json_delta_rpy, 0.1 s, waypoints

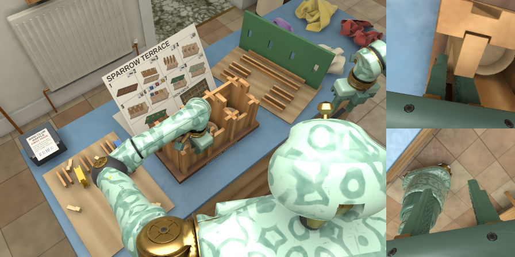R 415 -322 264, 1 0 -100, -1 -100 0, 44. L 424 128 108, 0 0 -100, 86 50 0, 11. Base. Camera -79 210 1005, 55 -8 -83, -14 -99 0

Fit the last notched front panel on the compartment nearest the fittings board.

{"right": {"position": {"x": 0.6, "y": 0.7, "z": 0.3}, "rotation": {"roll": 0.0, "pitch": 0.0, "yaw": -0.1}}, "left": {"position": {"x": -0.4, "y": 0.0, "z": -1.4}, "rotation": {"roll": 0.2, "pitch": 0.1, "yaw": 0.3}, "grip": 0.33}, "base": {"forward": 0.0, "left": 0.1, "turn_left": 0.0}}
